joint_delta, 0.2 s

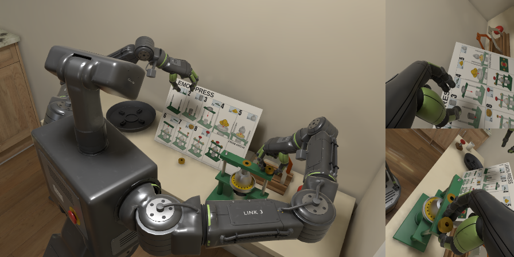R joints 92 41 -87 70 126 -85 -75, 520 -187 240, -1 0 -100, -25 97 0, 31, tips 15 24 124, 24 69 125, 6 70 125, -10 40 66, -21 39 59. L joints 65 59 -39 112 73 -72 1, 522 238 334, 31 2 -95, -73 64 -23, 34, tips 14 -22 124, 24 -71 125, 6 -71 125, -10 -40 66, -21 -39 60. Torso joints 468. Base. Camera -208 -533 977, 56 55 -62, 73 -68 7

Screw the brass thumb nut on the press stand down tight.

R502504501507500499503499t500501501r500500500l499500499 L500500500500500500500501t500501500i500499500m500500500r500500500l500500500 B500500500
